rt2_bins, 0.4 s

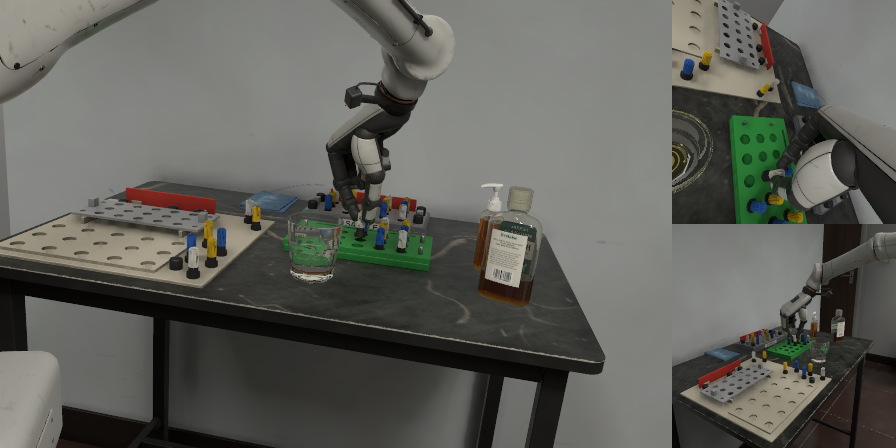R 668 -489 822, -2 -19 -98, 91 41 -10, 0, tips 22 51 176, 22 82 178, 9 62 99, -14 58 88, -30 57 80. Base. Camera -288 -203 1078, 93 -24 -27, -22 -97 9

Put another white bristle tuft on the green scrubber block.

0 131 127 124 128 128 128 255 128 128 128 128 128 128 128 128 128 128 128 128 128 128 128 128 128 128
